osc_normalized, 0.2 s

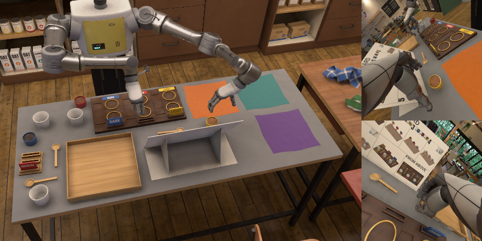R 591 94 956, 6 0 -100, 100 -1 6, 17, tips 16 34 134, 26 67 135, 7 67 135, -11 43 71. L 665 493 974, 0 0 -100, 1 100 0, 104, tips 9 10 133, 25 -112 135, 6 -113 135, -11 -113 131. Base. Camera 1811 -68 2231, -64 20 -74, 26 97 3

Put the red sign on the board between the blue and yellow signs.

[0.037, -0.279, 0.003, 0.001, 0.002, -0.011, 0.66, 0.000, 0.000, 0.000, 0.000, 0.000, 0.000, 0.000, 0.000, 0.000, 0.000, 0.000, 0.000, 0.000, 0.000, 0.000, 0.000, 0.000, 0.000, -1.00, 0.000, 0.000, 0.000, 0.000, 0.000, 0.000, 0.000, 0.000, 0.000, 0.000, 0.000, 0.000, 0.000, 0.000, 0.000]
